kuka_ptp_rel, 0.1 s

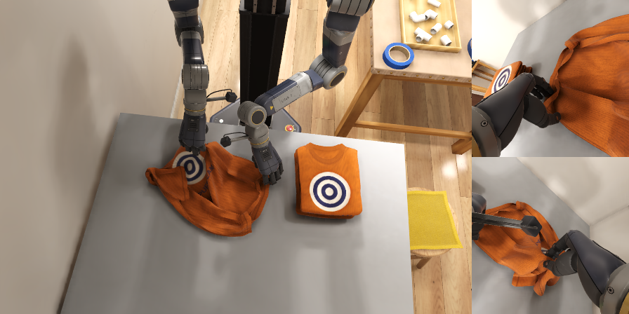R joints -19 -14 2 124 -10 -75 17, 370 -143 904, 0 0 -100, 100 0 0, 0, tips 15 37 125, 21 51 126, 5 52 126, -12 47 122, -27 49 109. L joints -6 4 -41 89 -34 -86 83, 392 53 795, 0 -1 -100, -82 -57 0, 46, tips 15 -16 124, 21 -77 125, 4 -77 125, -13 -78 121, -28 -79 109. Torso joints 655. Base. Camera 797 34 1890, -38 -6 -92, -13 99 -1

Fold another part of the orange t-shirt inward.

L: GRIP(40.4)
L: SET_thumb({thumb_x 0.9, thumb_y -4.4, thumb_z -0.1})
L: SET_index({index_x 0.0, index_y 3.3, index_z 0.3})
L: SET_middle({middle_x 0.0, middle_y 3.0, middle_z 0.0})
L: SET_ring({ring_x 0.0, ring_y 4.1, ring_z 0.0})
L: SET_little({little_x 0.0, little_y 4.2, little_z 0.0})
